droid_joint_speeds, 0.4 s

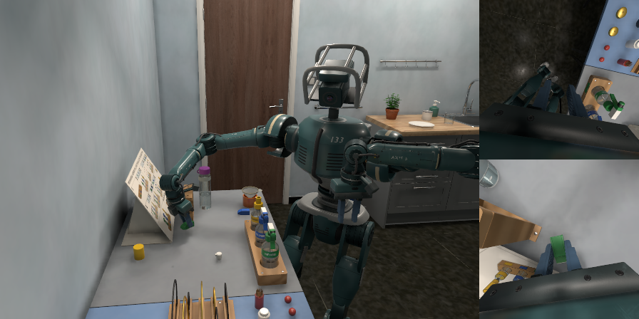R joints 70 62 -83 80 -88 95 -154, 419 -408 51, -33 5 -94, 14 99 1, 22. L joints 119 57 -104 129 109 -89 114, 336 204 249, 0 0 -100, 70 -72 0, 32. Torso joints 445. Base. Camera 1259 517 753, -74 -58 -33, -62 79 1

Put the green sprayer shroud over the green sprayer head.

[0.08, 0.05, -0.01, 0.28, 0.05, -0.02, 0.48, 0.86, 0.00, 0.01, 0.00, 0.00, 0.00, 0.00, 0.00, 0.71, -0.001, 0.000, 0.000, 0.000]
